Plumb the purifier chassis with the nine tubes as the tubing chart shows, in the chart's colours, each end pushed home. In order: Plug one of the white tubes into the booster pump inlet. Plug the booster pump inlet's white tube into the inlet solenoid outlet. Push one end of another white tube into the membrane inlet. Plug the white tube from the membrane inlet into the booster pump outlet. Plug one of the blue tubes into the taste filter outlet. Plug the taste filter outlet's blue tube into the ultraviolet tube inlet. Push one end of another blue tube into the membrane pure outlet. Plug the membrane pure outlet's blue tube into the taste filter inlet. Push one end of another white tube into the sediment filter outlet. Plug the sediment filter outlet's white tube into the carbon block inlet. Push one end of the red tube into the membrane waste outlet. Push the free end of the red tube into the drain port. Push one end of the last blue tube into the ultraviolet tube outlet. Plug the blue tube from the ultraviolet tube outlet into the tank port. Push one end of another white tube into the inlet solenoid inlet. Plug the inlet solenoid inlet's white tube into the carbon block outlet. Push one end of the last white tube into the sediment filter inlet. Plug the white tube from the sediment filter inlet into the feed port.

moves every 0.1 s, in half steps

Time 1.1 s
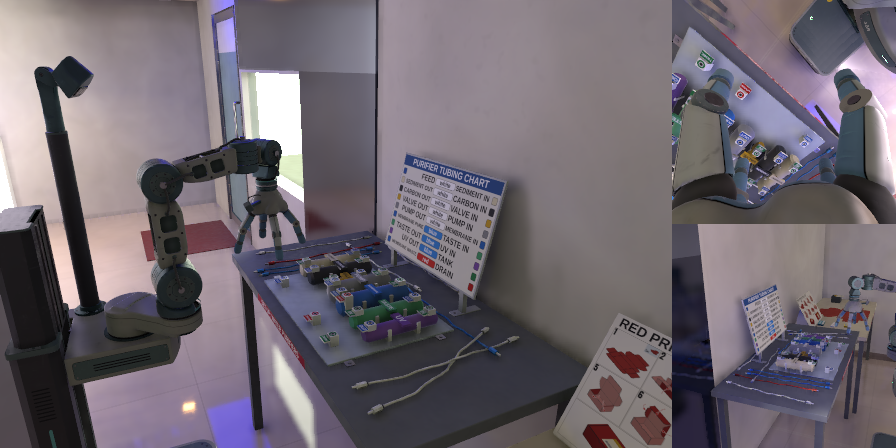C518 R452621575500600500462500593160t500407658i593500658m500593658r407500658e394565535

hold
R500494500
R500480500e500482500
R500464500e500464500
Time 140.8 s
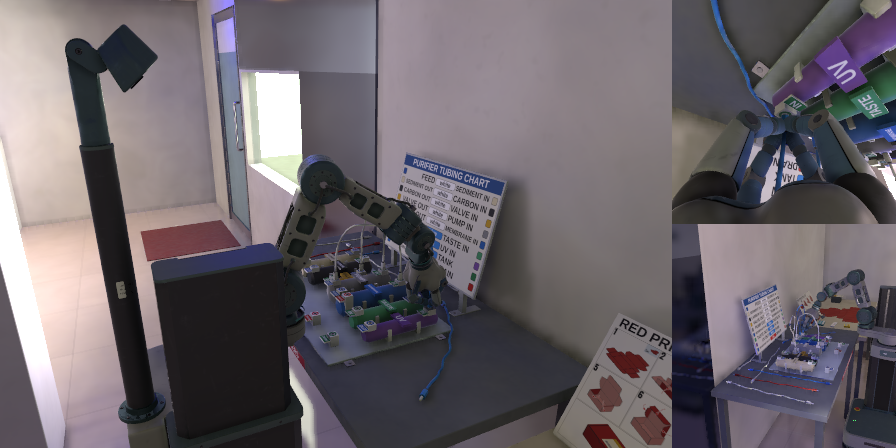C518 R563657556524587543460469586004t500491655i512500657m500514657r486500658e492560511

hold
hold
hold
hold
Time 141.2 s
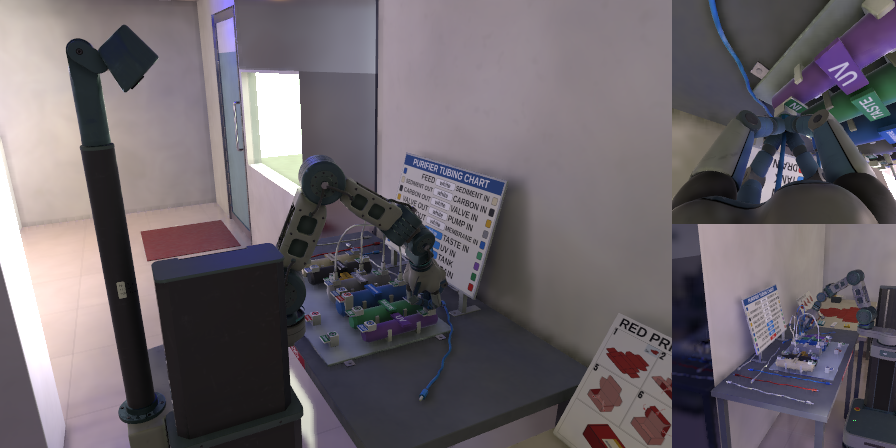C518 R563658556524587543460468586005t500491655i512500657m500515657r486500658e492560511

R502498501499500502500t500499500i495500497m500493497r508500496
R500498500497500503500t500495501i500500499m500498499r502500498
R499498502t500491502i506500500m500504500r496500499
R498494499t500490502i508500501m500506500r494500499
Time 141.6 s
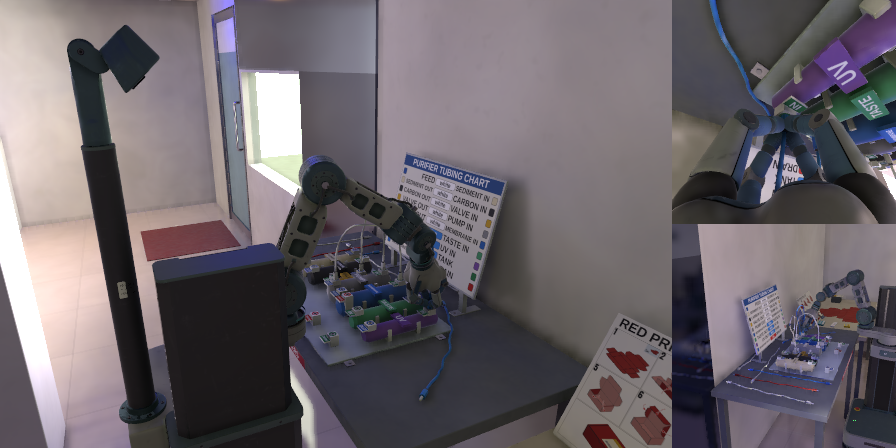C518 R563657556522588542461469587010t500487656i513500656m500516657r485500658e492560512

R498486495m500506500r494500499
R494474489
R487448479500502500500m500501500r498500500
R482422471502506501500
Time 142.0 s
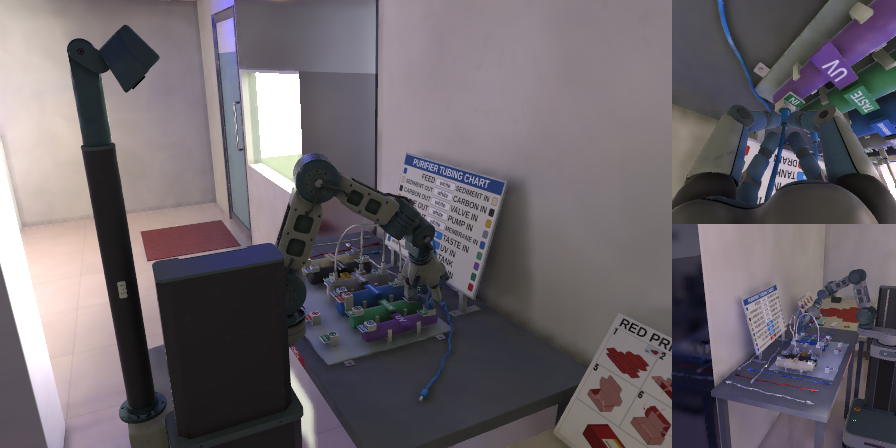C518 R561651554523588541461469587022t500480657i520500658m500521657r479500657e487558510

R475408466504518506500
R469404466507532514500
R462406472510542517500
R456410476512548518500
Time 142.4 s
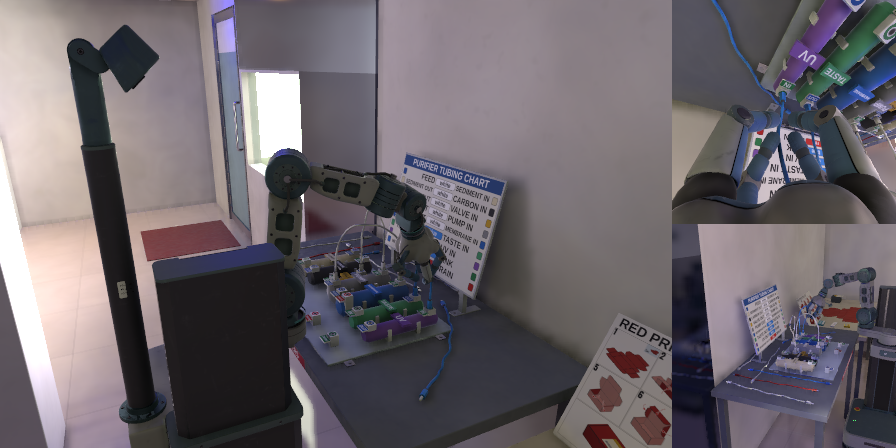C518 R555631547525588541483463591022t500480657i520500658m500521657r479500657e472555506

R452416480514552519500
R451418482515556521500
R450422486517558522500
R450426490517558522500
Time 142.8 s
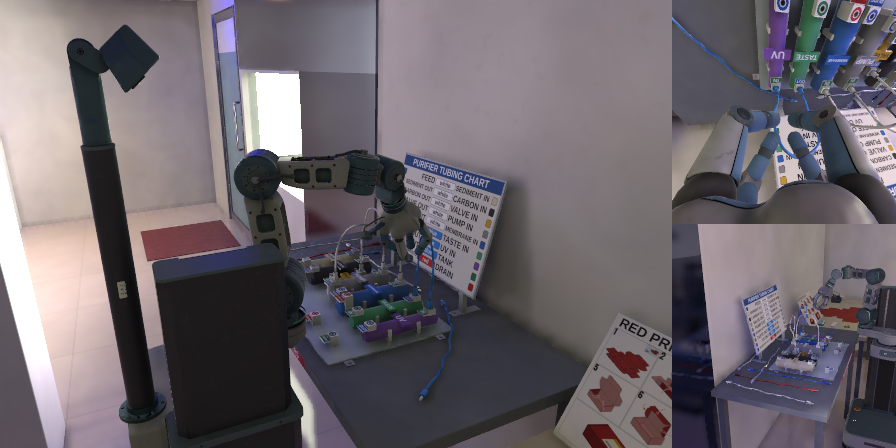C518 R544613543530587539526453585022t500480657i520500658m500521657r479500657e458556506

R451428497518558520500e461508489
R452434502518558520500
R457448506517550518500
R465460512514538514500
